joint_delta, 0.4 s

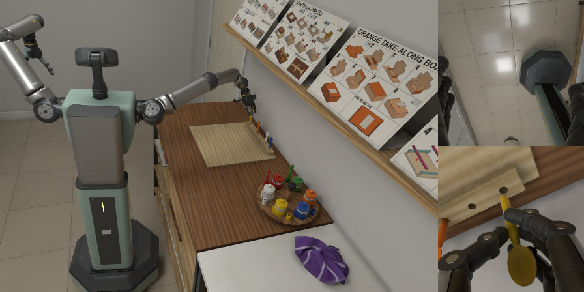R joints -49 124 3 44 -57 26 91, 453 -870 120, 3 -44 -90, 97 -20 12, 8, tips 0 -11 144, 23 2 145, 0 15 147, -23 1 145. L joints -18 147 21 88 -84 53 -159, 490 412 319, 0 0 -100, 0 -100 0, 126, tips 0 76 145, 23 -74 147, 0 -74 147, -23 -74 147. Torso joints 684. Base. Camera -1278 -278 1104, 79 -18 -58, -14 -98 12

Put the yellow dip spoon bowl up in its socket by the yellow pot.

R551558448442430584438492t500505498i500500500m500493498r500501500 B500500500
